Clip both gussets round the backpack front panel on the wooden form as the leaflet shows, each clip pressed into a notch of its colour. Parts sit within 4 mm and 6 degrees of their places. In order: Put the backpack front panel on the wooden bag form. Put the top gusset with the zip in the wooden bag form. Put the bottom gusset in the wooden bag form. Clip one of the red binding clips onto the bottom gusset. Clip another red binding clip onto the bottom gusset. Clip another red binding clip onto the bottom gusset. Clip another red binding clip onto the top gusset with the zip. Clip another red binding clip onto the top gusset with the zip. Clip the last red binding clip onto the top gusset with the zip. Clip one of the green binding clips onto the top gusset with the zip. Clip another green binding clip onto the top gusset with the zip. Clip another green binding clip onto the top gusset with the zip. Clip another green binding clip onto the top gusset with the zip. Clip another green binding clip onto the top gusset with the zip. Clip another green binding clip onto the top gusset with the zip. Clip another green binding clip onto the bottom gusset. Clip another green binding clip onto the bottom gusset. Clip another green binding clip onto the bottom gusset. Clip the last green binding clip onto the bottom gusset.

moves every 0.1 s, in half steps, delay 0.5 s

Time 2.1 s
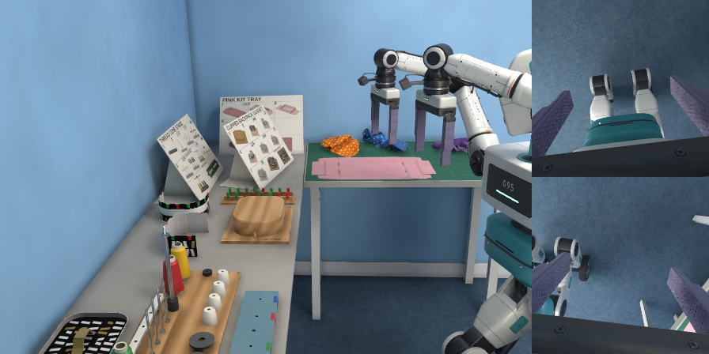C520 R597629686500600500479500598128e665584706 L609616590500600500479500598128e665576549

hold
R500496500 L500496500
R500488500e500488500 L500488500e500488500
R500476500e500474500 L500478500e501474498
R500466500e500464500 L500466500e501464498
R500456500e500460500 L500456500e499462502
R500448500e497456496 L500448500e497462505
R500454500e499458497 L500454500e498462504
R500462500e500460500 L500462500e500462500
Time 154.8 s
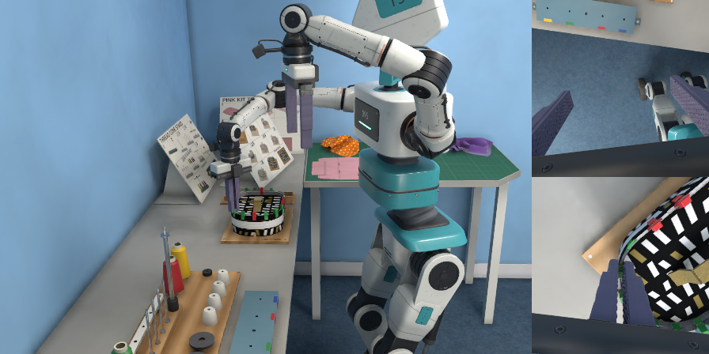C520 R468676653500600500582500557007e510592714 L517586544500600500483500599128e583549528

R500506500500500500514
hold
hold
R500502500
R500498500
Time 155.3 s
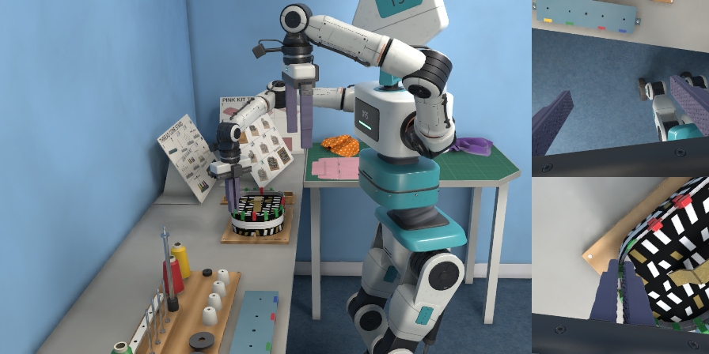C520 R468676653500600500582500557007e510592713 L517586544500600500483500599128e584549528

R501486503500498500500e502484501
R500474509500496500500
R501472536500488500500
R503476568500478500500
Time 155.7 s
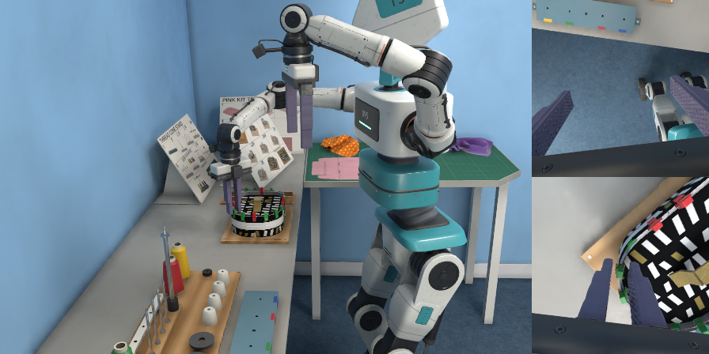C520 R468677653500600500582500557021e510593713 L517586544500600500483500599128e584549528

R508486592500472500500
R508496605500470500500
R508500610501472498500e536498583
R508500610501472498500e539496576
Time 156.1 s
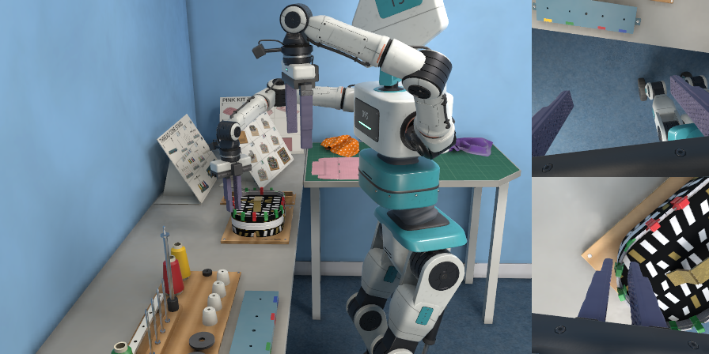C520 R468674654500600500581500558021e510590714 L517586544500600500483500599128e583549528

R509500608501470498500
R508502610501470498500
R509508608500472500500
R509518608502472501500
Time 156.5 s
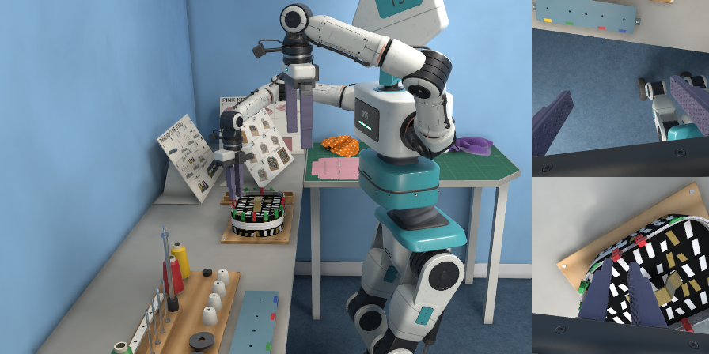C520 R470671673499600500568501573021e516589731 L517586544500600500483500599128e583549528

R509530604503470499500e541510544
R508540601503470499500
R506542600500470500500
R507544598500472500500
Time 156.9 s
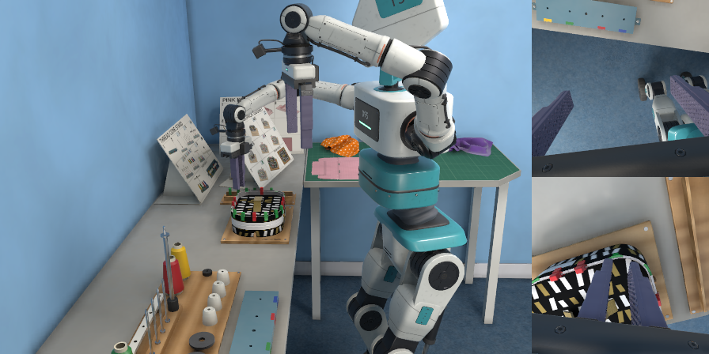C520 R471671698500600499550500587021e525590748 L517586544500600500483500599128e584549528

R506536580502478501500
R505524555503484499500
R500512529502490501500
hold
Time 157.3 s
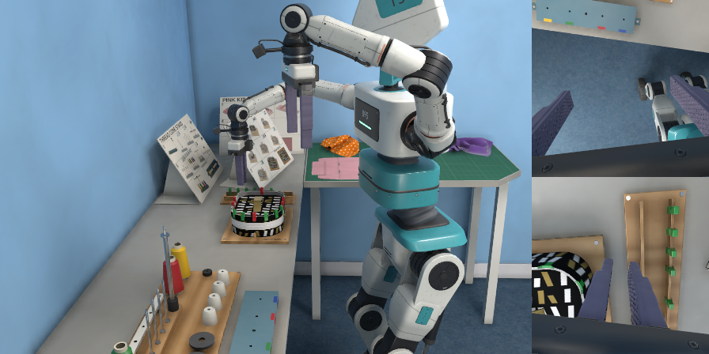C520 R473677721500600500529500596021e536593759 L517586544500600500483500599128e584549528

R500500500
hold
hold
R500506500
